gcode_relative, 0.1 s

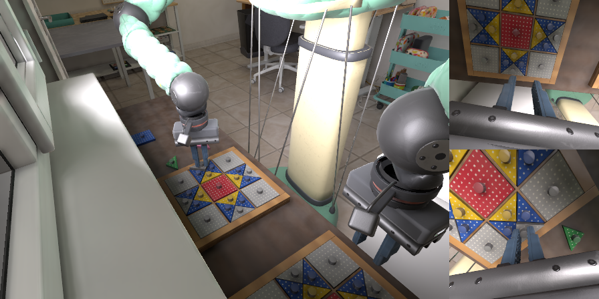R 486 207 42, -1 0 -100, 92 -39 -1, 12. L 361 629 131, 0 -1 -100, 0 -100 1, 28. Base. Camera 636 751 502, -30 -74 -60, -90 42 -7

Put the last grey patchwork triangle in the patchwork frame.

T1 G91 G1 X-0.2 Y0.4 Z-2.0 A0.0 B0.0 C0.0 S0.0
